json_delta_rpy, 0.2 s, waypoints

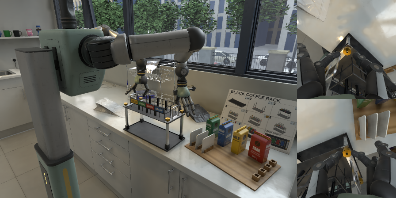R 549 -277 212, 1 -5 -100, -27 -96 5, 20, tips 0 -19 145, 23 78 145, 0 19 147, -23 78 145. L 538 78 229, -3 5 -100, 63 -77 -6, 31, tips 0 25 145, 23 -101 131, 0 -24 146, -23 -101 131. Base. Camera -325 -874 661, 66 67 -34, 71 -71 -2

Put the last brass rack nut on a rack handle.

{"right": {"position": {"x": 0.7, "y": 0.6, "z": 23.6}, "rotation": {"roll": 0.4, "pitch": 0.0, "yaw": 1.3}, "grip": 0.15, "thumb": {"thumb_x": 0.0, "thumb_y": 0.0, "thumb_z": -0.2}, "index": {"index_x": 0.0, "index_y": 0.1, "index_z": -0.1}, "middle": {"middle_x": 0.0, "middle_y": -0.9, "middle_z": -0.3}, "ring": {"ring_x": 0.0, "ring_y": 0.6, "ring_z": -0.4}}, "left": {"position": {"x": -1.4, "y": 0.5, "z": 2.2}, "rotation": {"roll": -1.1, "pitch": -1.2, "yaw": 8.5}, "grip": 0.25, "thumb": {"thumb_x": 0.0, "thumb_y": 0.8, "thumb_z": -0.1}, "index": {"index_x": 0.0, "index_y": -2.2, "index_z": -1.4}, "middle": {"middle_x": 0.0, "middle_y": -0.5, "middle_z": 0.0}, "ring": {"ring_x": 0.0, "ring_y": -2.2, "ring_z": -1.4}}, "base": {"forward": 0.0, "left": -0.1, "turn_left": 0.0}}
